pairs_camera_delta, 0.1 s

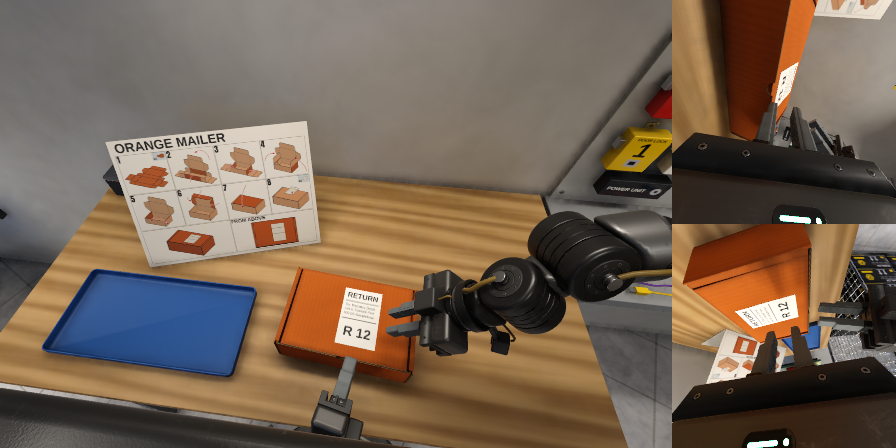R 101 164 544, -60 37 71, -22 77 -59, 21. L 22 249 553, 31 -55 78, 6 -80 -59, 20. Base. Head 7 53. Camera 696, 0 -61 -79

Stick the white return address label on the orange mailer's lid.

R: position x=+46 y=-20 z=-21 rotation rx=+0.1 ry=+0.1 rz=-0.1 grip=+9 | L: position x=-1 y=-35 z=-14 rotation rx=-2.0 ry=-0.4 rz=+0.3 grip=+10 | base forward=+0 left=+0 turn_left=+0.0
